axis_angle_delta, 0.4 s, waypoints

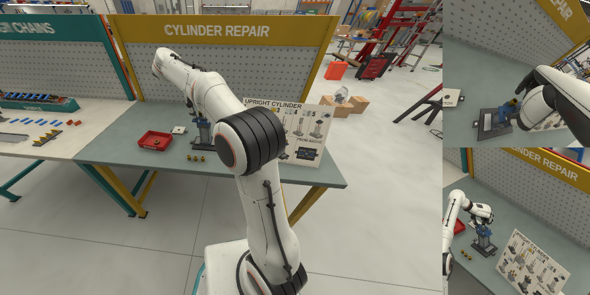R 706 144 201, 4 -4 -100, 70 -71 6, 39, tips 21 25 176, 21 108 178, 9 62 103, -14 58 89, -31 56 80. Base. Camera 23 144 589, 72 -11 -69, -16 -99 0

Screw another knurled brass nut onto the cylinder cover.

position: -1.4 -1.2 2.5; rotation: -0.08 0.08 0.99 1.0; gripper: 3.9; thumb: 0.0 -0.1 0.0; index: 0.0 0.0 0.0; middle: 0.0 0.0 0.2; ring: 0.0 0.0 0.3; little: 0.0 0.0 0.3
base: 0.0 0.0 0.0
